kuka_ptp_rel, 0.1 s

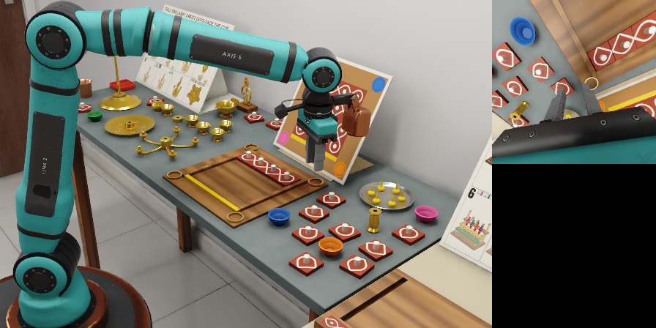R joints 29 7 96 1 77 -19, 646 -319 95, 0 1 -100, 17 98 1, 32. Camera -83 -1249 703, 45 76 -46, 86 -51 0

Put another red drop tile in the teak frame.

PTP_REL {A1 1.46, A2 2.17, A3 -2.86, A4 0.10, A5 0.70, A6 6.45}
